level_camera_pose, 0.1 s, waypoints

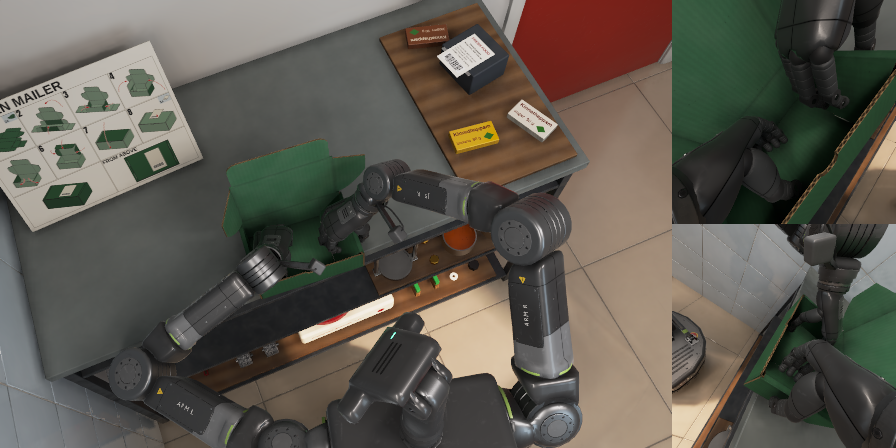R -24 1278 535, 8 100 3, -95 9 -31, 40, tips 15 20 124, 21 74 125, 4 75 126, -12 71 122, -27 73 109. L -163 1313 515, 0 100 -2, -4 -2 -100, 60, tips 15 -9 125, 21 -84 126, 4 -85 125, -12 -85 122, -27 -87 110. Base. Camera 2191, -4 91 41, 100 4 0
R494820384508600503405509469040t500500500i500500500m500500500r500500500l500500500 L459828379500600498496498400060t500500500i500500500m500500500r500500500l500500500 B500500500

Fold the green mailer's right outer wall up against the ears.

R495820385511599504406512469029t500506499i500494499m500496499r500495499l500495500 L459830378500600495496495400061i500500499m500498501 B500501500
